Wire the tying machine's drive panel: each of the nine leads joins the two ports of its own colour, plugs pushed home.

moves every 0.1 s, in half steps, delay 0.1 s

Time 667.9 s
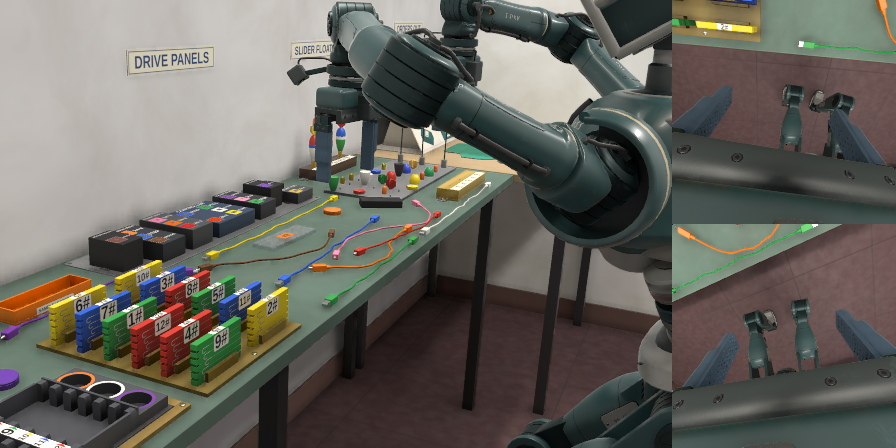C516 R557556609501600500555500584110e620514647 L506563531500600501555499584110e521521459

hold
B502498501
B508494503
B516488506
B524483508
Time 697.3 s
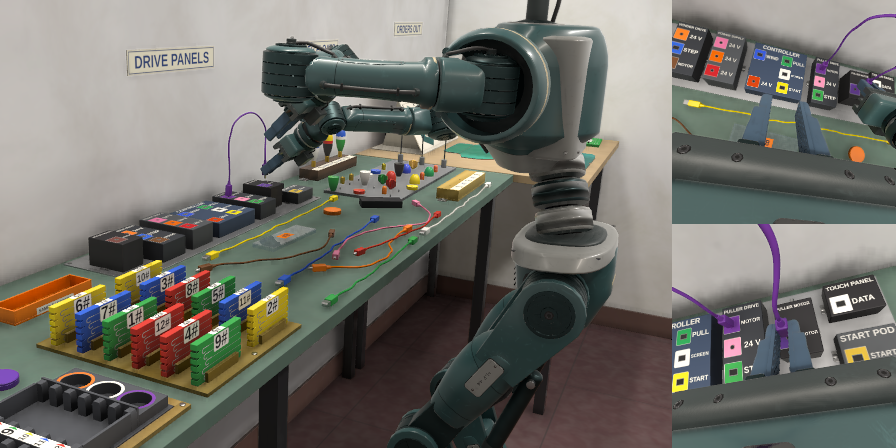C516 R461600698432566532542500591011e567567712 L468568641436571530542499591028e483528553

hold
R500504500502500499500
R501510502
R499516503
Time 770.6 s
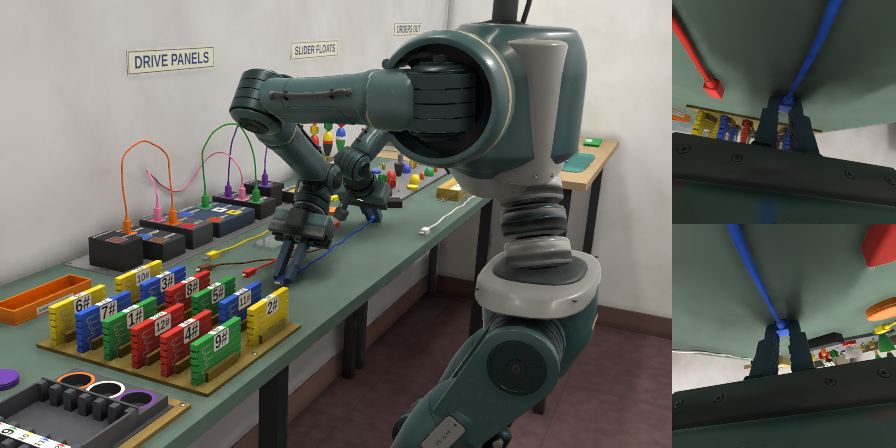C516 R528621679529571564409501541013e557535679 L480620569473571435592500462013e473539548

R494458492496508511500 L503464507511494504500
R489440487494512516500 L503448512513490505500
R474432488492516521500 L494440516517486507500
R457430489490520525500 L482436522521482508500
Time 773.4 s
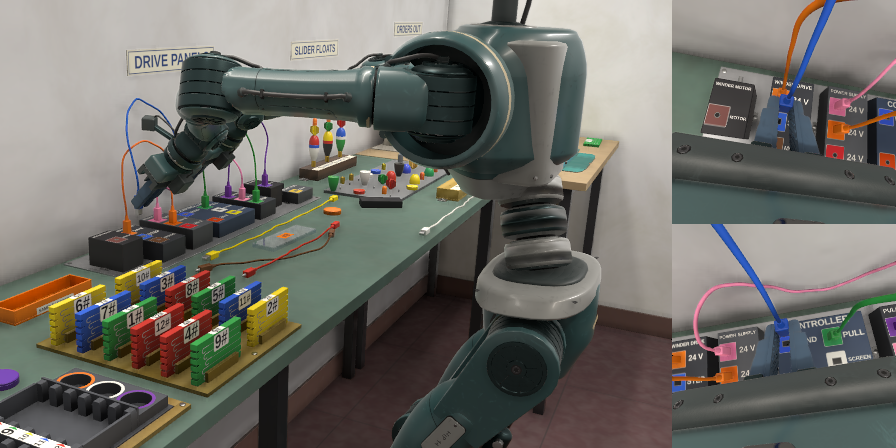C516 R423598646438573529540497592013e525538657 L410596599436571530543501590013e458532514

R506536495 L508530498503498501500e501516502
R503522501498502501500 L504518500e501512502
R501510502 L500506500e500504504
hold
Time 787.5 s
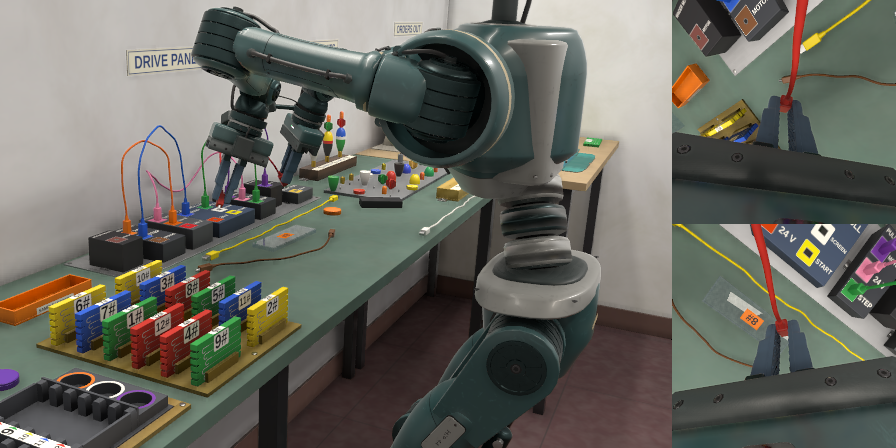C516 R474594646466594507465480592011e556525678 L448589588469594488589533530011e462517524

R431504477490542529500 L446490508545466516500
R430502478490544529500 L448490507545466516500
R430502478490544529500 L448488507545466516500
R431504477489542528500 L449490509545466516500e495506467
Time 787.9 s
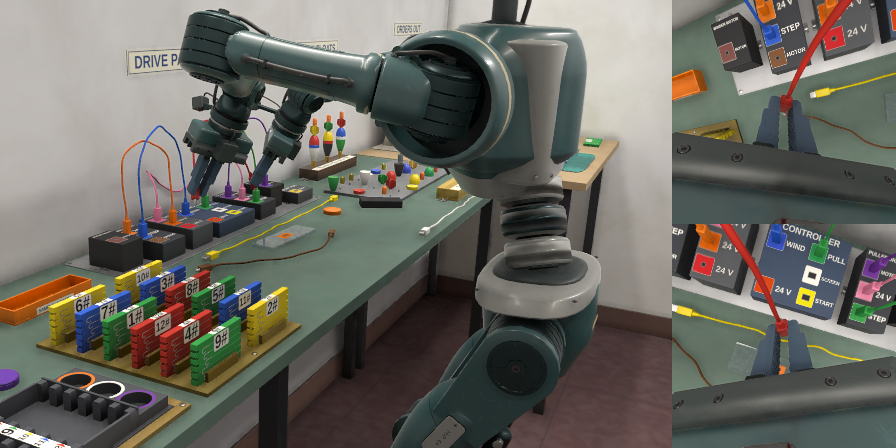C516 R458594641450586514500484599011e546529674 L437586590458590510573527562011e459518513

R438508481489540528500 L449492509545466516500e496512473
R450520488490536525500 L453502509541468516500
R462532494492530521500 L461518507537472513500
R475538499495520513500 L475534508529480510500
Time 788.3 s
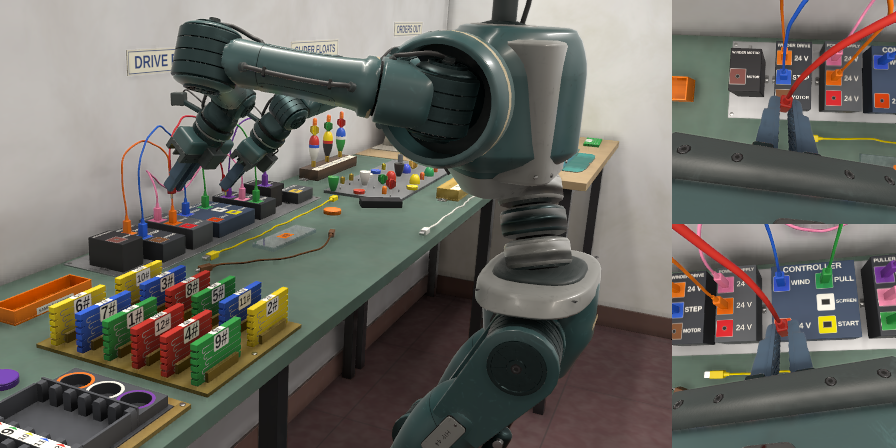C516 R445597637440576524532495595011e536536667 L426585592443578525552510585011e458521507

R488538503497512508500e489524487 L487542504519486507500
R497528504498506505500 L495534503509492505500
R500518500 L498520501
L500508500
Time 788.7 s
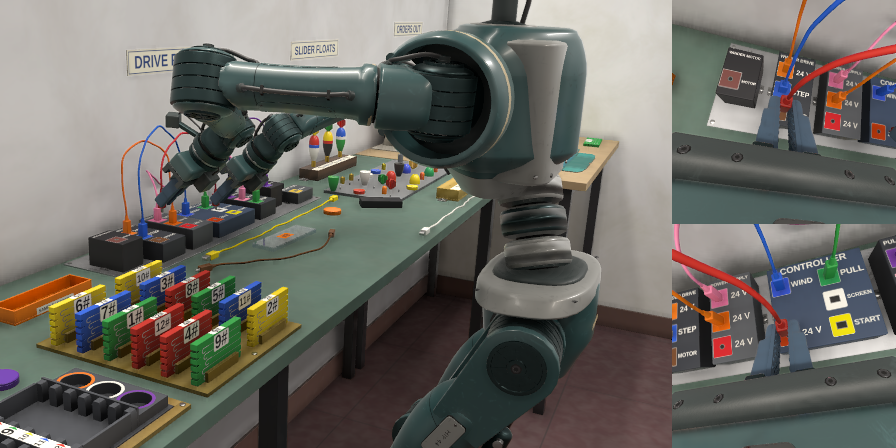C516 R441604637437572529542500591011e533542664 L422592593436571530542499591011e458529506

R500502500
hold
hold
R500506500 L500500500
R501512502502500499500
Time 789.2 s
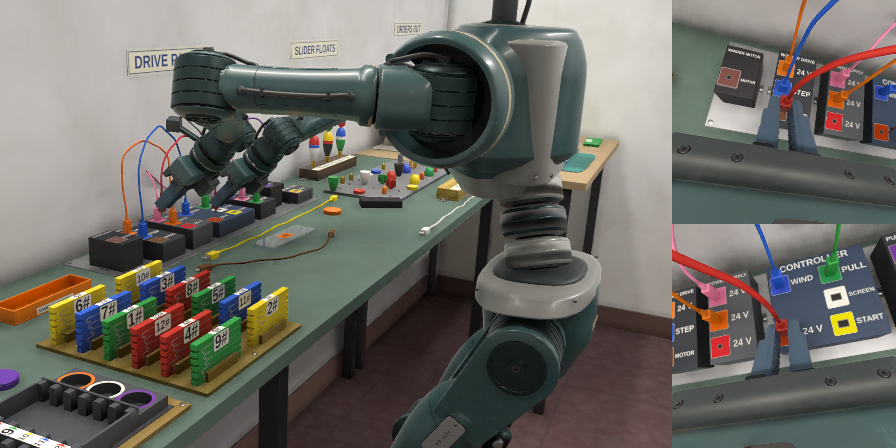C516 R441605637437572529542500591011e533543664 L422593593436571530542499591011e458530507

R501516502
R500518500
R500518500
R500518500
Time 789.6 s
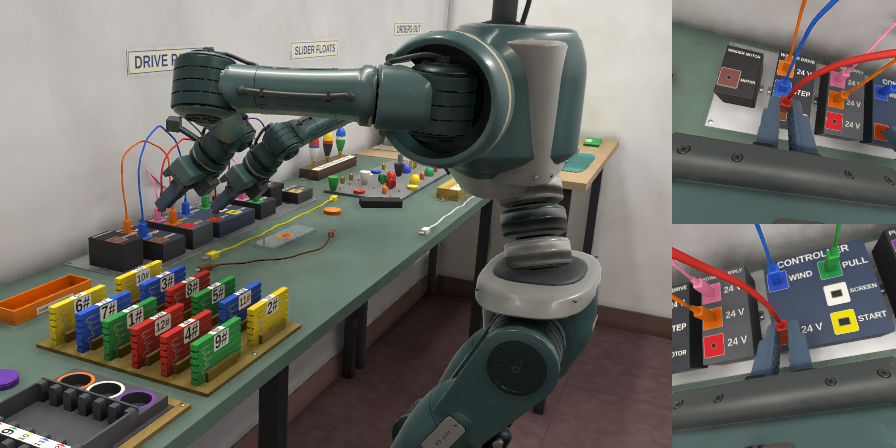C516 R441609637437572530542499591011e533544663 L422593593436571530542499591011e458530507

R501524502498500496500
R501536502
R503542501498502492500
R503544501e489510487
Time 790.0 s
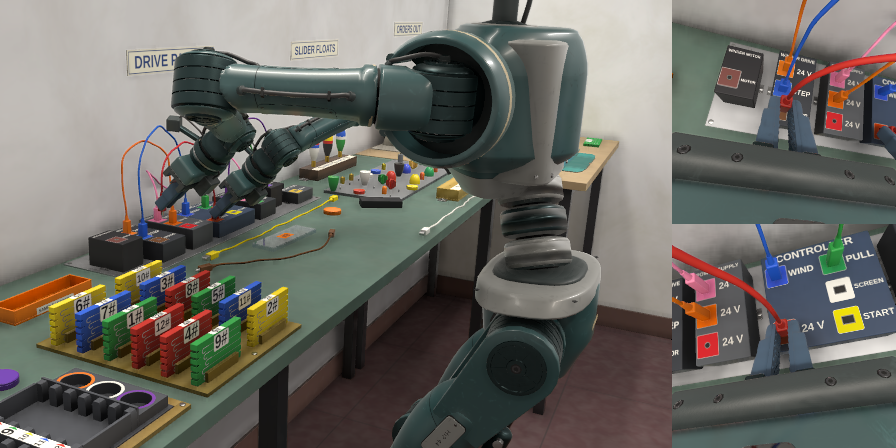C516 R441611637437572529542499591011e533546662 L422593593436571530542499591011e458530507

R503546501496500491500
hold
hold
R503542501
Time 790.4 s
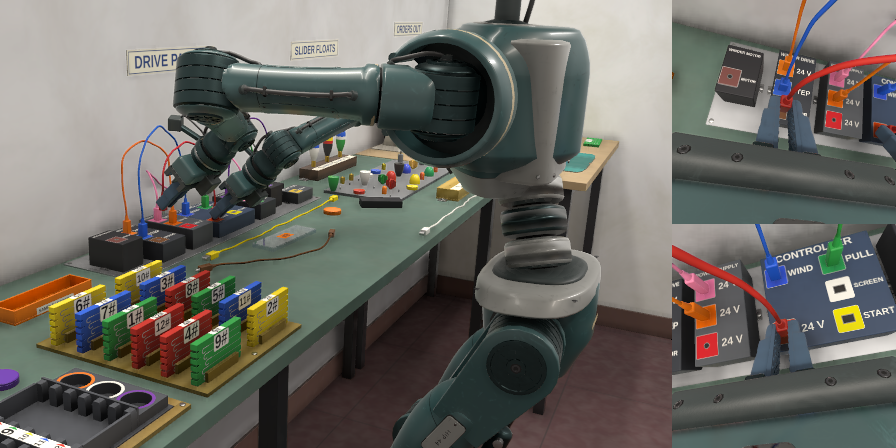C516 R441611637437571530542499591011e532546662 L422593593436570530542499591011e458530507

R503526501498500492500
R503508501498500496500
R503504501
hold
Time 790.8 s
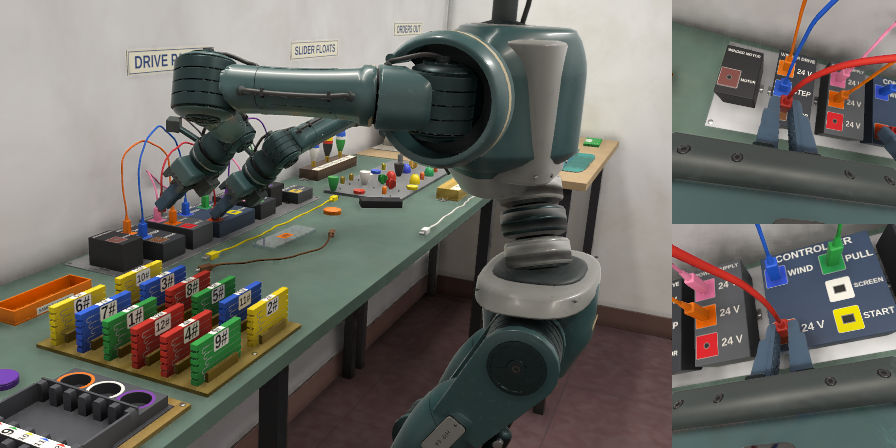C516 R441611637437571530542499591011e532546662 L421594593436571530542499591011e458530507

hold
hold
R502504499501500497517
hold
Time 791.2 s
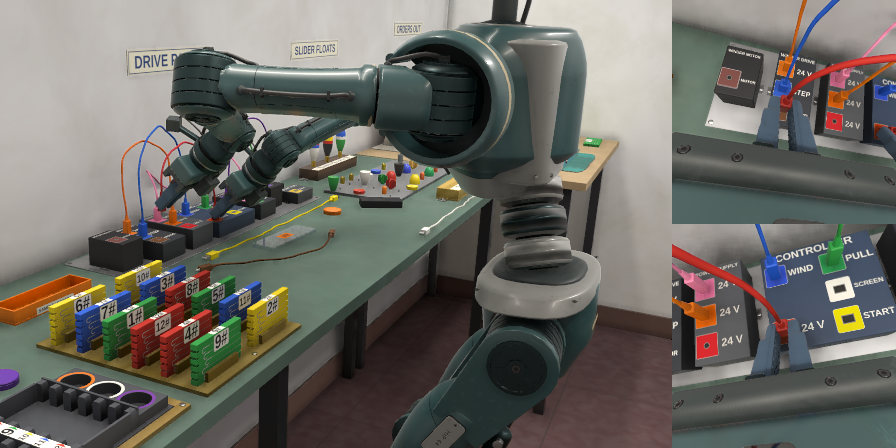C516 R441611637437572530542499591011e533546662 L422593593436571530542499591011e458530507

R500502500500500500500
hold
R502498499
R505492497
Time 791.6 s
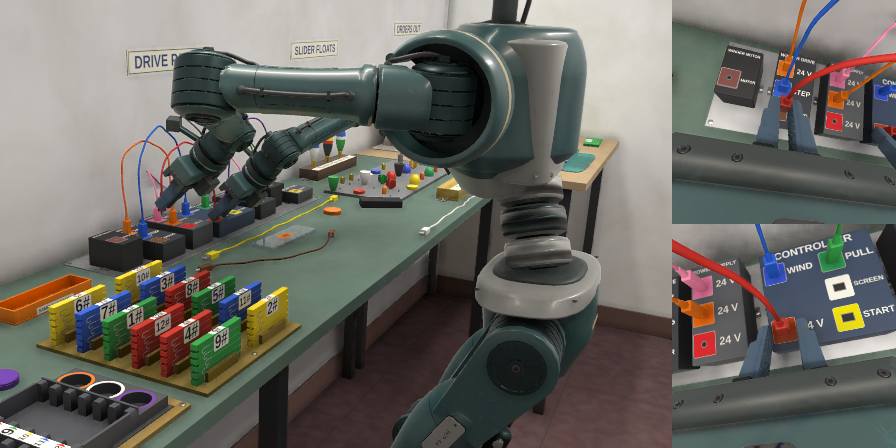C516 R441612637438572530542499591028e532546662 L422593593436571530542499591011e458530507

R513484494
R525472488
R537460485 L501502502
R547450486e519470522 L503502512
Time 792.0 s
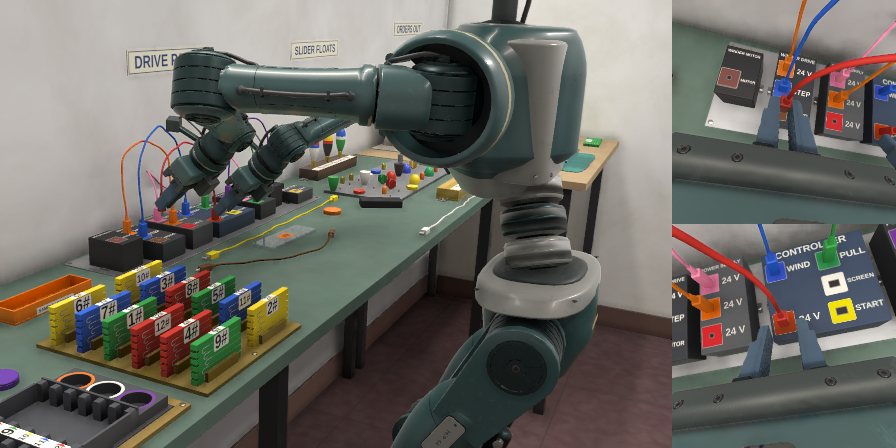C516 R446607635438572530542499591028e534544664 L422593593436571530542499591011e458530507

R552448493 L510502526
R557454508 L520502550
R560460522 L525504570e509506569
R561468539 L527508576e515506577
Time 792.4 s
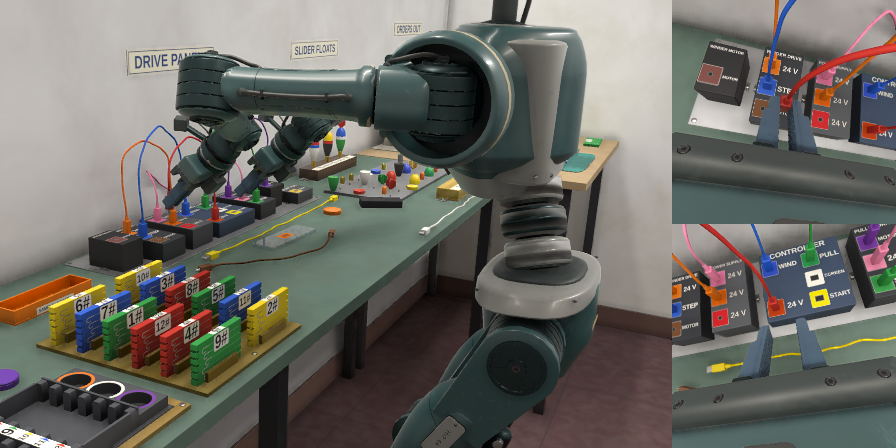C516 R457597635437572530542499591028e540539670 L424594601436571530542499591011e458531512

R561478548 L527512571
R555484549 L521520552
R547490542 L510526531
R533492531 L504524513
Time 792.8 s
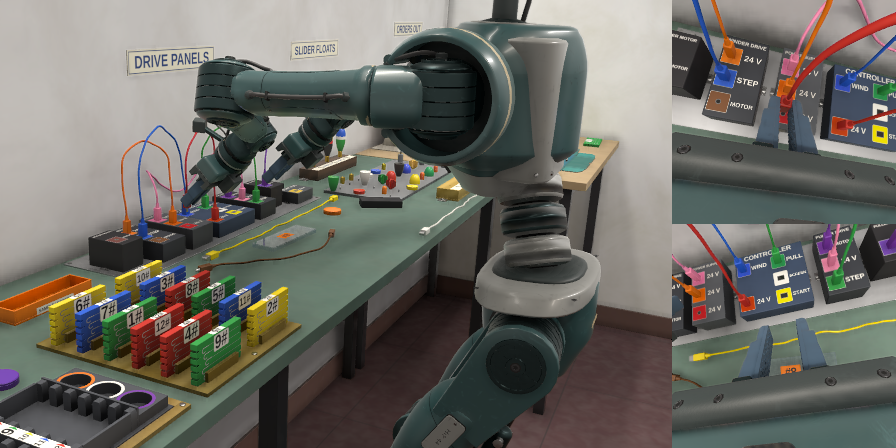C516 R470592645437572530542499591028e555535678 L429598614436571530542500591011e462534527

R519494517 L502516504
R508498507 L500510500
R502500504
hold
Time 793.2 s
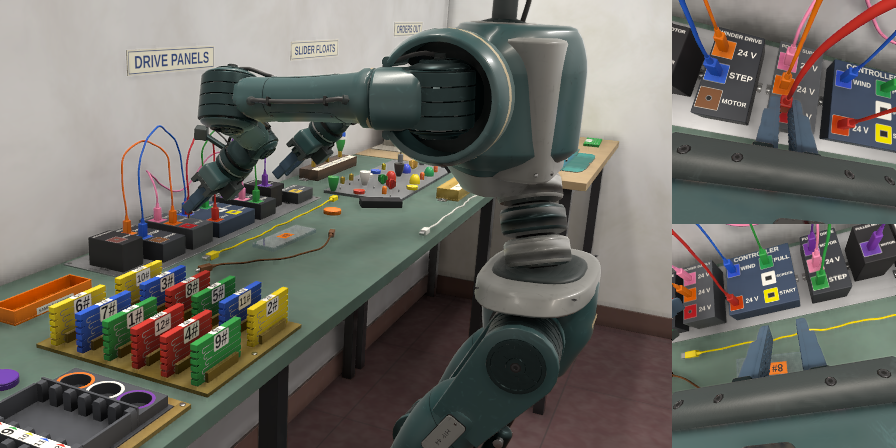C516 R474591648438572530542499591028e562534681 L429601615436571530542499591011e463537529

R500500500
hold
L500504500
L502510499
L501516497
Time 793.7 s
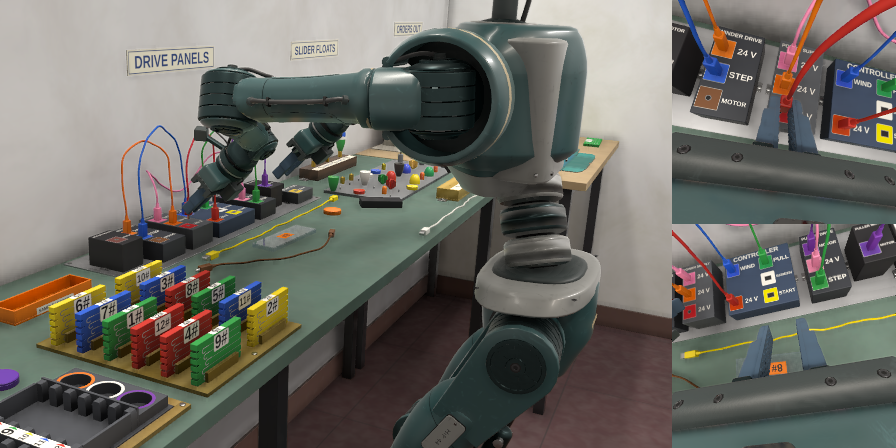C516 R474591648438572530542499591028e562534681 L429601615436571530542499591011e463537529

L499516498502502499500
L500516500
L500520500500500500500
L500526500499500498500e503508512
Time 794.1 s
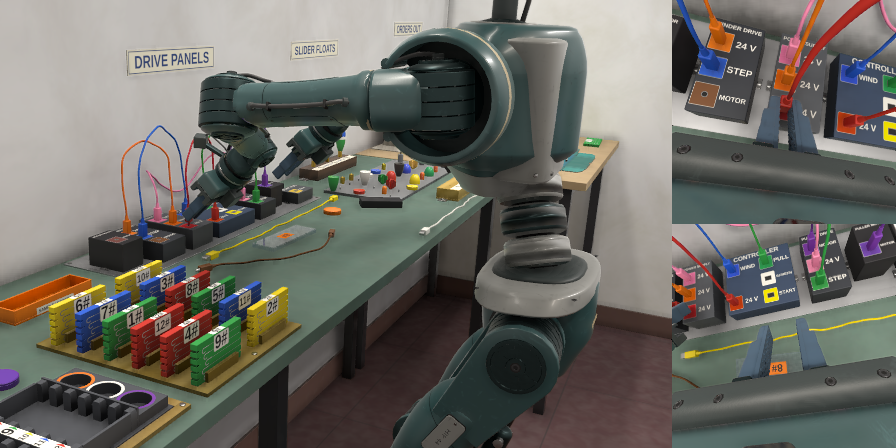C516 R474591648438572530542499591028e562534681 L429605615436571531542499591011e463539529

Re497496499 L502534499497500495500
L503536501
L503542501497500493500
hold
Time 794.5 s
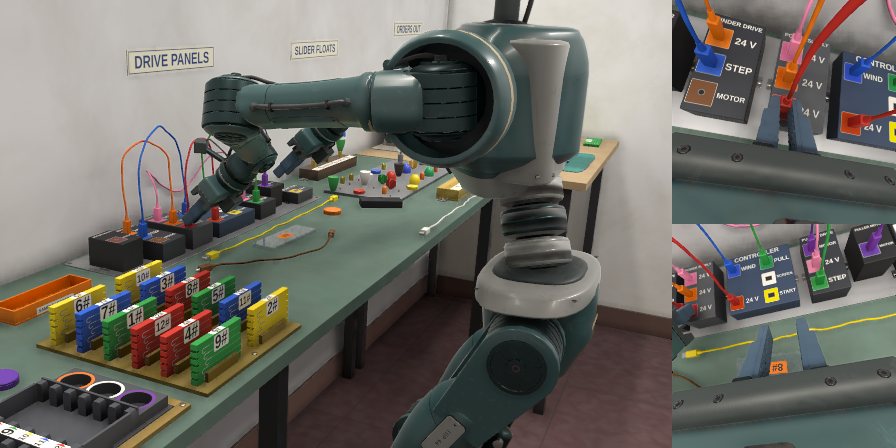C516 R474590648437572530542499591028e562533681 L429607615436570531542499591011e463540530

L502544499
hold
L503540501
L503524501497502495500
L504506500499502498500
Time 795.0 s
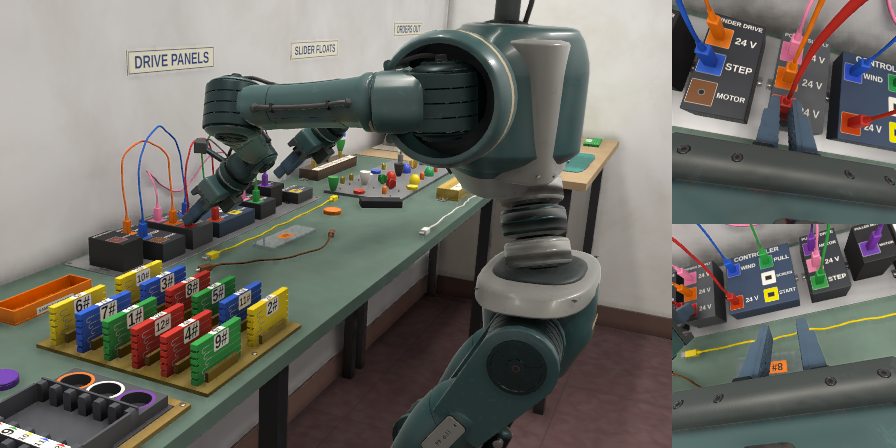C516 R474590648437572530542499591028e562534681 L429607615436570531542499591011e463541530

L504502500
hold
L503502501
hold
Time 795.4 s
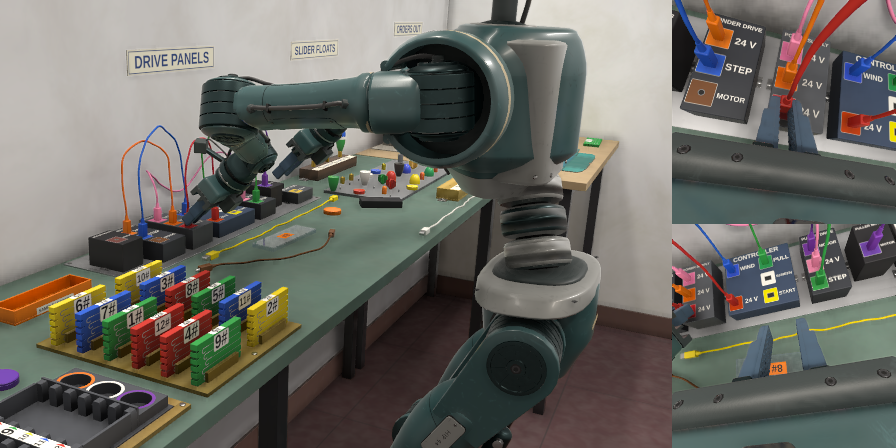C516 R474591648438572530542499591028e562534681 L429607615436570531542499591011e463540529

R500500500500498500506 L503502501500500500517
R502502499501496497500
R506502499503492496500 L504498498
R510504497505486493500 L508488494
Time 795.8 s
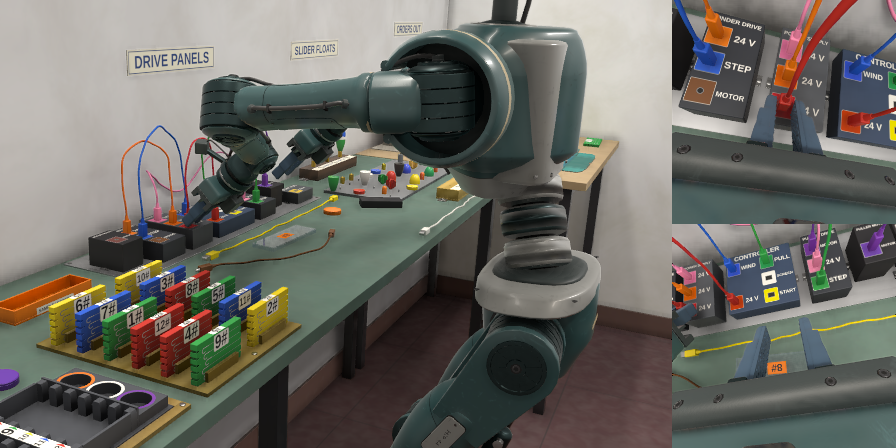C516 R474591648438573529541498591034e563533681 L430607615436570531542499591022e463541530

R515506495507478488500 L517478490
R519506493509470482500 L536460483499500498500
R521506492511466481500 L550446474495502498506e490454478
R523508491511464481500 L553448468486510498500
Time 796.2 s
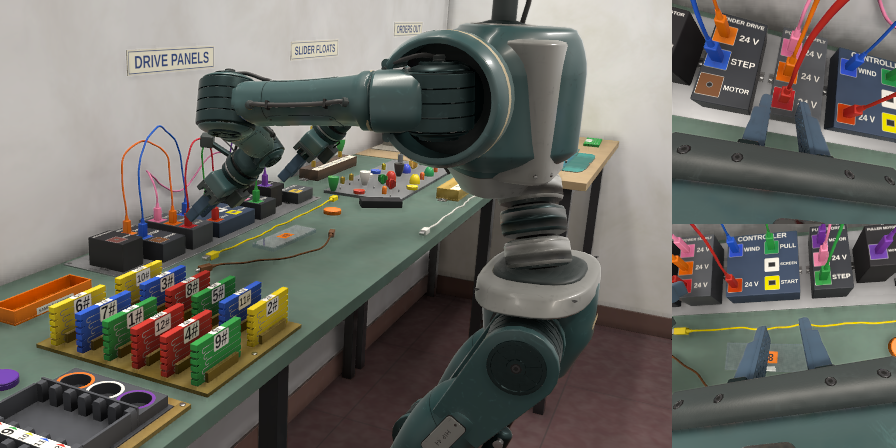C516 R477592647440577523525490596034e565532682 L434602613436571531542499591028e462538527

R523508493510464480500e513478500 L552464464478518495500
R522506494510464480500 L544480461467526491500
R521508492510464480500 L535492461458534491500
R521510492510464480500 L522500467454536491500
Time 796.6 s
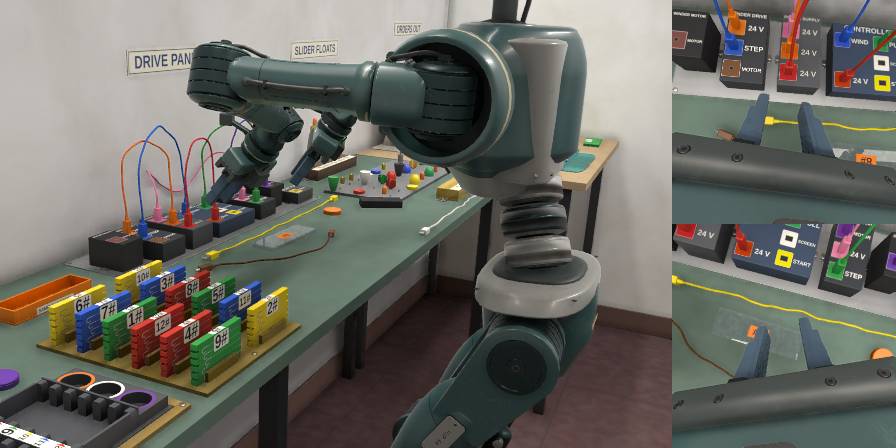C516 R482593646447583514497481598034e568527682 L445594606442577527554511584034e460527522

R522506494513464481500 L511502472455536490500
R522506494513464481500 L504504476455536489500
R521508492510464480500 L499504479455536489500
R521508492510464480500 L498506481455536490500
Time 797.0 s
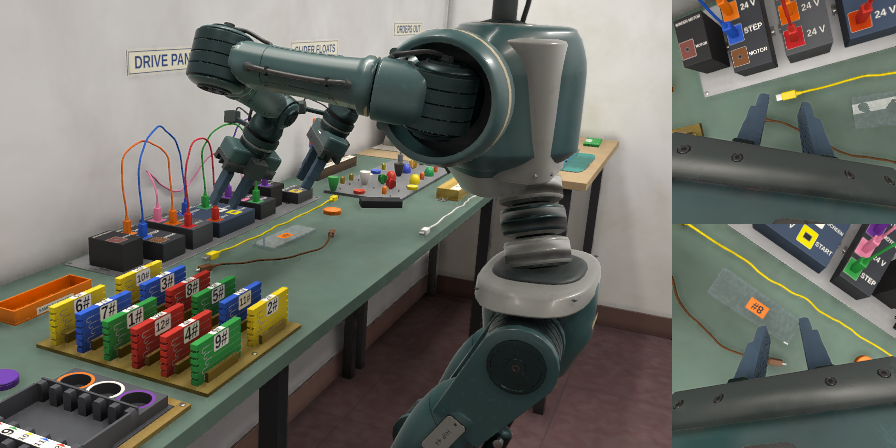C516 R487595644457590508467476591034e569525682 L449594599454588513575531558034e461522523

R522506494511464481500 L498506481455536490500
R522506494513464481500e487484495 L497504479455536490500
R522508494512464479500e481484493 L498504481455536490500
R522508494510464480500e484488494 L498504481455536490500
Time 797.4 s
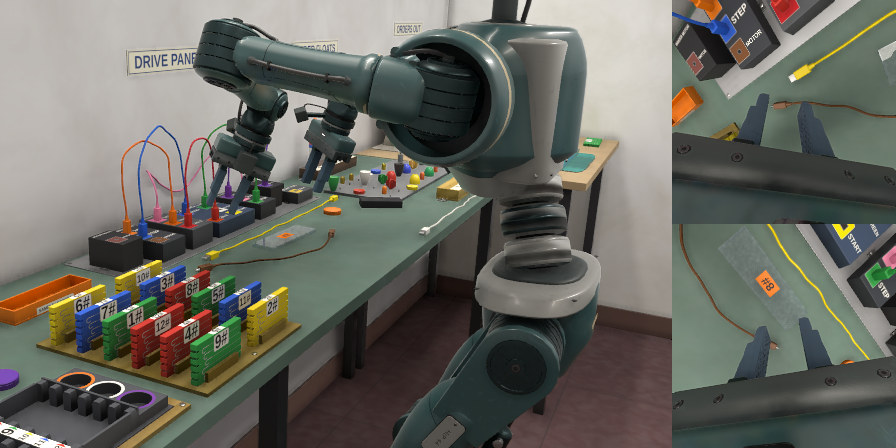C516 R491596643469595506440476577034e567523681 L448595595462592494589538524034e463521528

R522508494511464481500 L498504481455536490500
R522506494511464481500 L497504479455536490500
R521506492510466480500 L497504479456538492500
R521508492510466480500 L498504481456538492500
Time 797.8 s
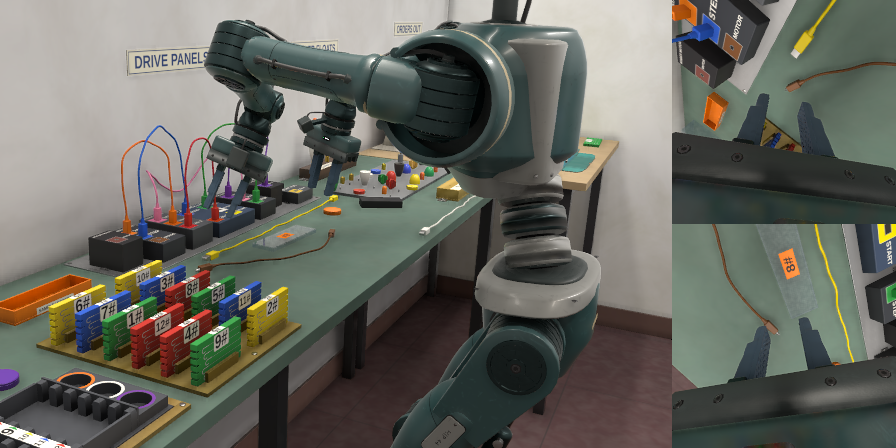C516 R496598641481598507419481555034e563520680 L448596591464590473593533486034e466521536

R522510494513464481500 L498506481455536490500
R520518495513464481500 L498518483458532491500e520516537
R515528495511466481500 L498534487463530491500e522522536
R510534497509468482500 L498552492468526493500
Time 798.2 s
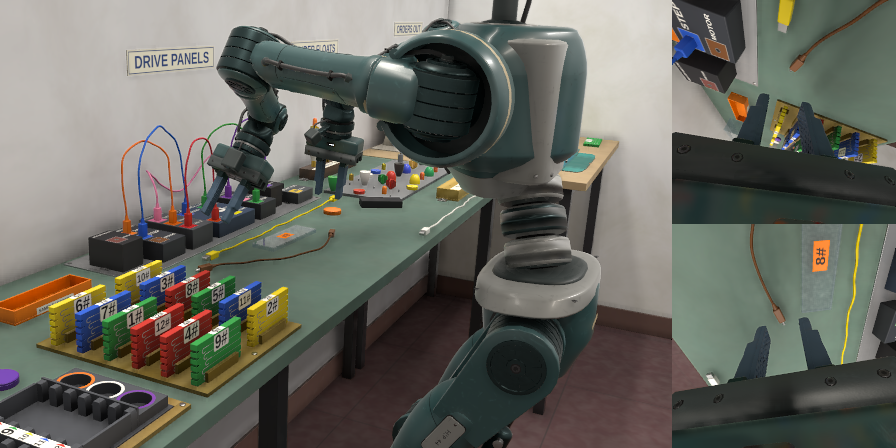C516 R500600640494599512405491530034e558520678 L447598587460580455587517453034e469524543

R506534499506474486500e466502485 L500562496473522495500
R504528498505482491500e474500488 L501552497482516495500
R502518499504490494500e484508494 L499532498490510498500
Re496506500 L499514498
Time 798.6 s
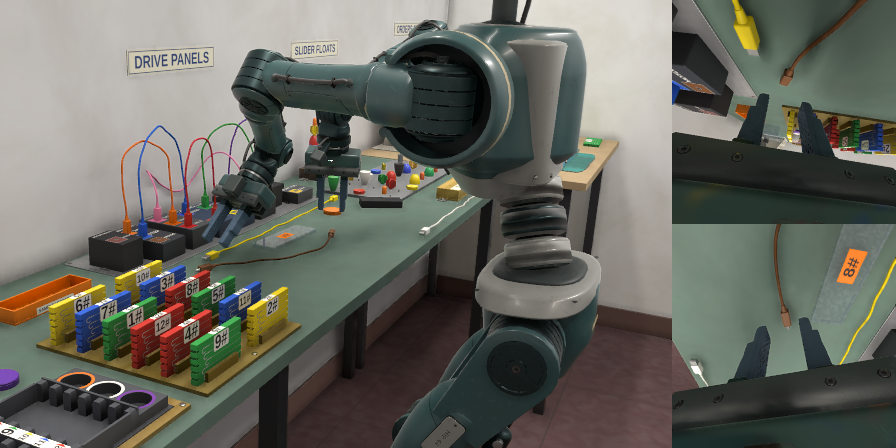C516 R502607640502599517401500510034e551520676 L447610585456572447578502438034e474533550

R500502500 L500506500
L500502500500500500500
hold
L500500500500500500487
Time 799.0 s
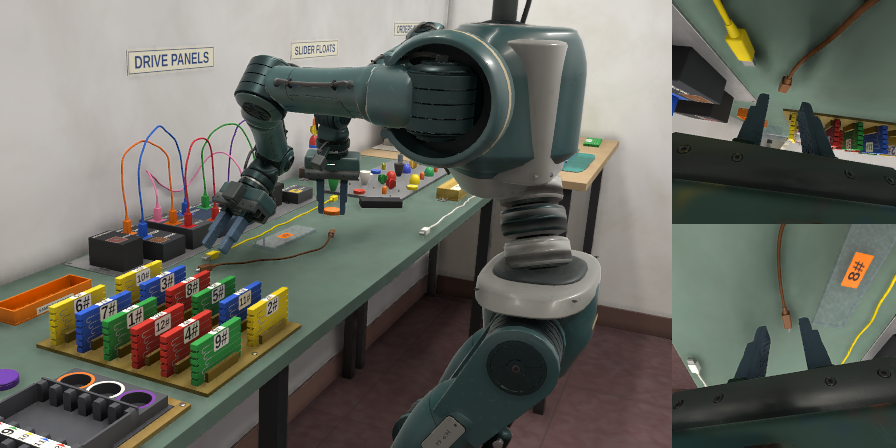C516 R502608639503598518400501509034e550521675 L447612585455571446577500436034e474535551

L496506497500504500500
L491512491500506500500e489514487
L486522485500508500500e485522478
L483528484500510500500
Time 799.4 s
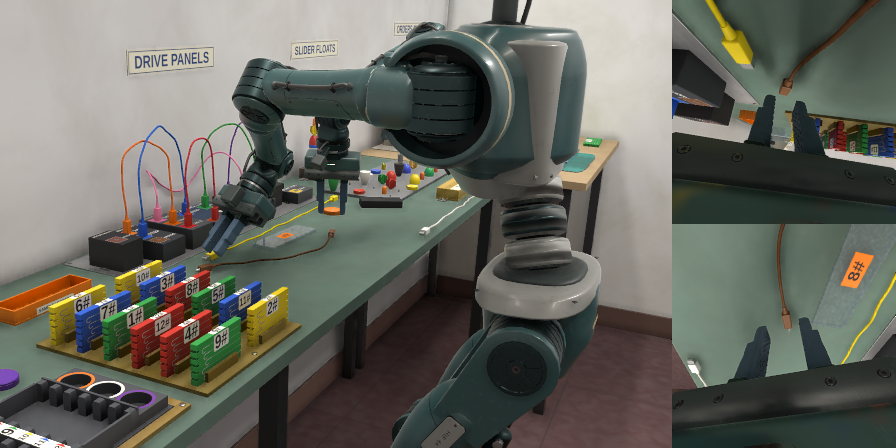C516 R502608639503598518400501509034e550521676 L445614584453571447575500434021e474536550

L488528488
L494524492
R500500500500498500500 L496518495
L496510497
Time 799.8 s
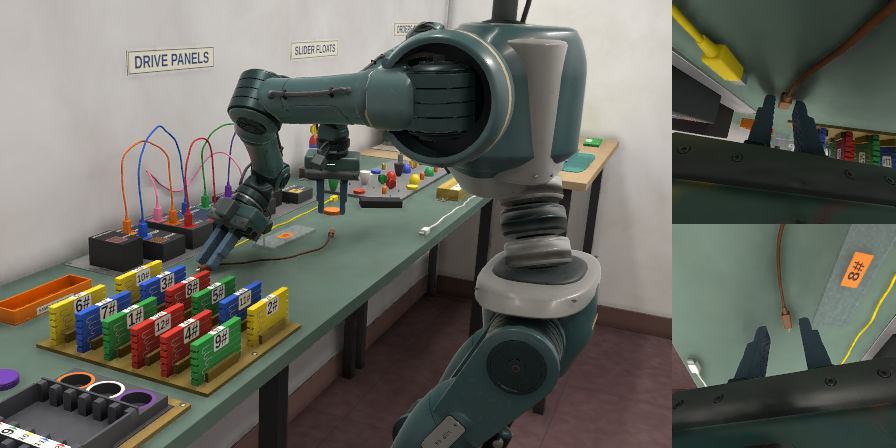C516 R502608640503598518400501509034e550521676 L443619581451571449572500431021e472540547

L500506500
L500504500
L500504500499500498479
hold
hold
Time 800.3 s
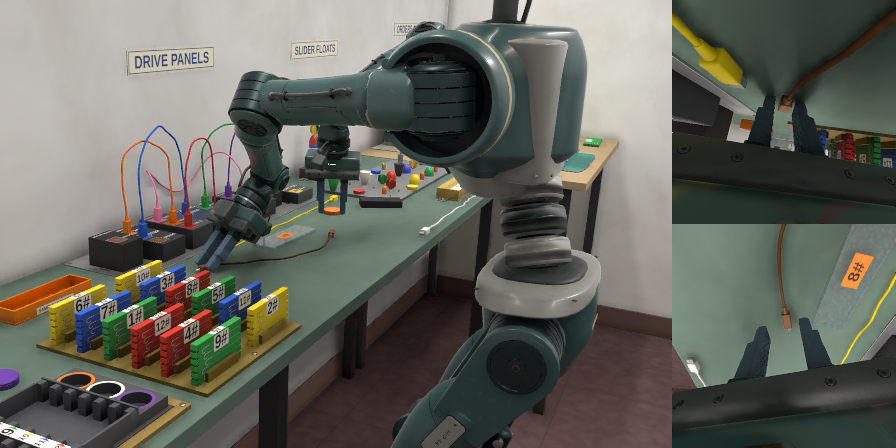C516 R502608639503598518400501508034e550521675 L443620581451571449573500431021e472540547

hold
hold
hold
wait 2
R500502500506500499500 L504500498501500497500
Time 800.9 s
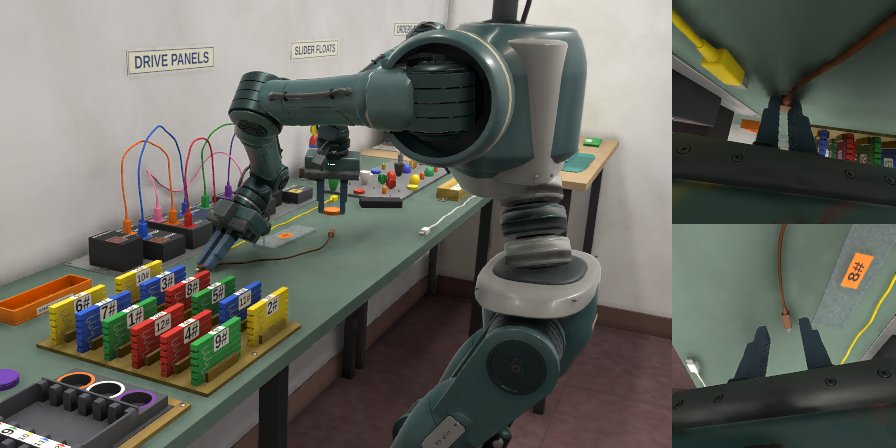C516 R502608639503598518400501508034e550521676 L442620581451571449572500431011e472540547

R500504500513500500500 L504498498505500496500
R500510500526500499500 L502494499514500487500
R501514502536500496500 L500490500523500478500
R501516502545500496500 L500490500532500469500
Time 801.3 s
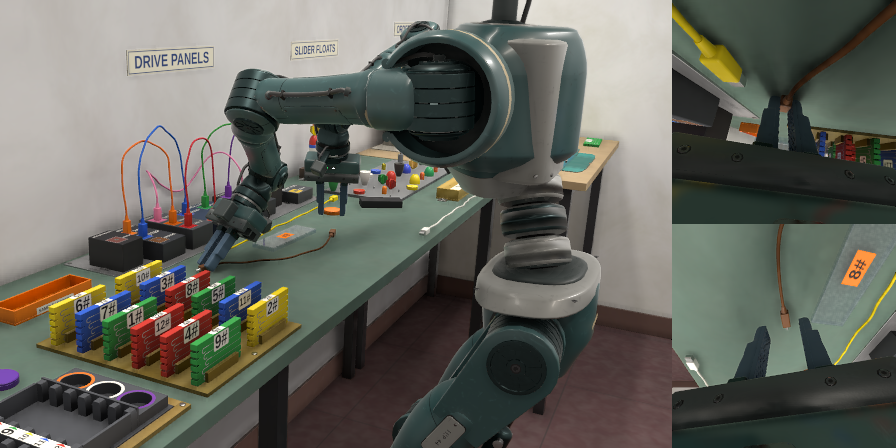C516 R502609640503596528400501508034e545521673 L443619581454575453572500431011e470539544

R501516502547500497500 L501492502536500465500
R500514500545500496500 L504492505537500462500
R500512500540500496500 L504494505535500466500
R500508500530500499500 L504496503525500474500e484500448
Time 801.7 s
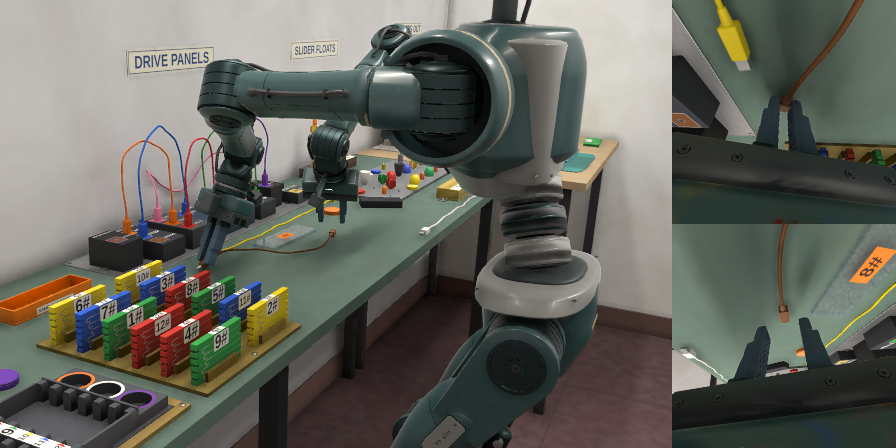C516 R502612640506581558400501508034e529524661 L443617582475594475572500431011e462535528

R500506500520500499500e471508467 L503496501516500483500
hold
hold
L500504500
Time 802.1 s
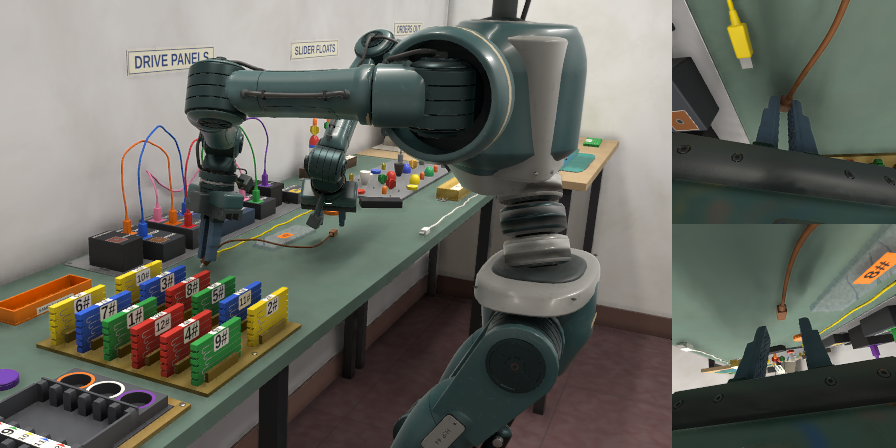C516 R502613640506571571400501508034e523526654 L444616582488599488572500431011e460534520

hold
R501500502500502500487
R502504508499510498500
R502510517499520498500
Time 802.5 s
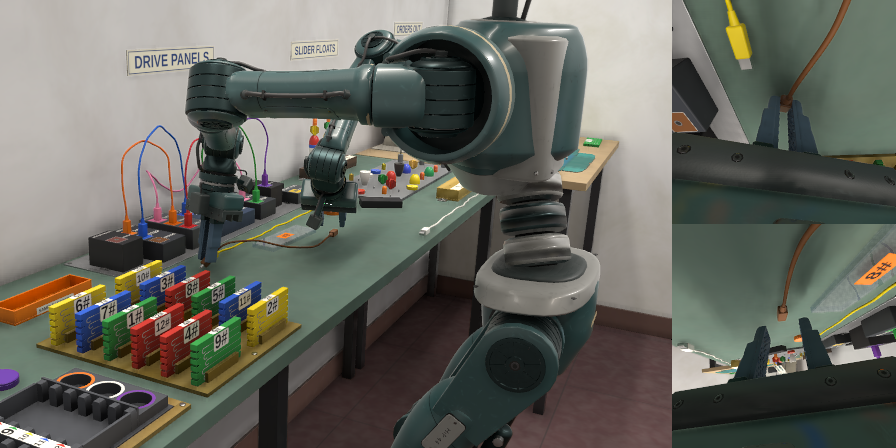C516 R502614640507571570400501510034e523526654 L444616582488599488572500431011e460534520

R504518527499532498500
R506522531499538498500
R505526524499526498500
R503526516500512500500
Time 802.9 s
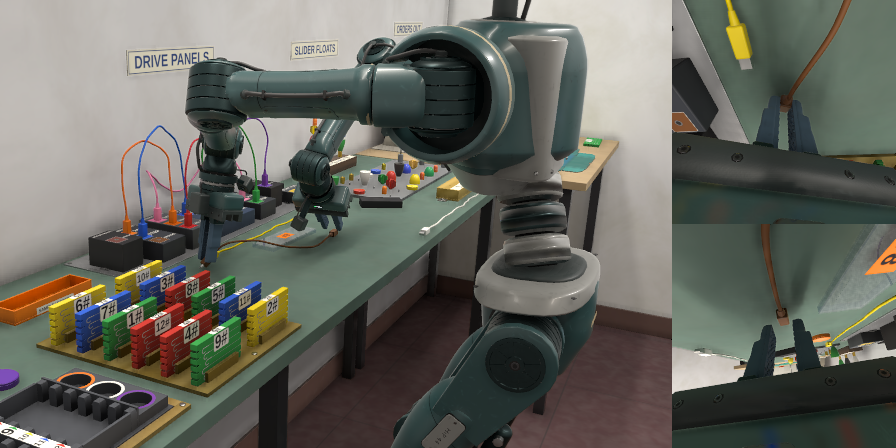C516 R503618646525571566406502533021e524530656 L444616582488599488572500431011e460534521

R502520508
R502514504
R501508502
R501506502499500498479
